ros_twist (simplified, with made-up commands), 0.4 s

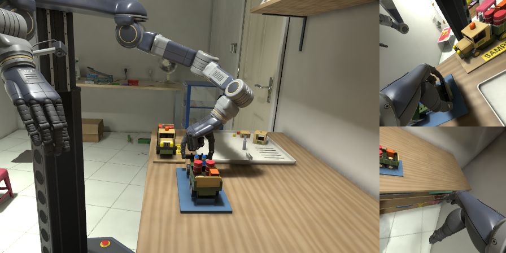R 400 -288 203, 0 0 -100, 100 0 0, 96, tips 15 -12 123, 21 106 124, 4 106 125, -13 107 122, -28 104 102. L 457 152 63, 0 -1 -100, 72 69 -1, 47, tips 13 -4 124, 14 -88 125, 6 -45 63, -10 -43 56, -22 -42 51. Base. Camera 928 -538 387, -57 78 -27, 80 60 6

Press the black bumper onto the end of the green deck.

right_twist: {linear: {x: 0.000, y: 0.000, z: 0.000}, angular: {x: 0.00, y: 0.00, z: 0.00}}
right_gripper: {position: 0.096}
right_thumb: {thumb_x: 0.000, thumb_y: 0.000, thumb_z: 0.000}
right_index: {index_x: 0.000, index_y: 0.000, index_z: 0.000}
right_middle: {middle_x: 0.000, middle_y: 0.000, middle_z: 0.000}
right_ring: {ring_x: 0.000, ring_y: 0.000, ring_z: 0.000}
right_little: {little_x: 0.000, little_y: 0.000, little_z: 0.000}
left_twist: {linear: {x: -0.002, y: 0.000, z: 0.044}, angular: {x: 0.00, y: 0.00, z: 0.00}}
left_gripper: {position: 0.058}
left_thumb: {thumb_x: 0.002, thumb_y: 0.020, thumb_z: 0.000}
left_index: {index_x: 0.000, index_y: -0.018, index_z: 0.000}
left_middle: {middle_x: 0.000, middle_y: 0.004, middle_z: 0.015}
left_ring: {ring_x: 0.001, ring_y: 0.002, ring_z: 0.008}
left_little: {little_x: 0.000, little_y: 0.006, little_z: 0.010}
cmd_vel: {linear: {x: 0.000, y: 0.000}, angular: {z: 0.000}}
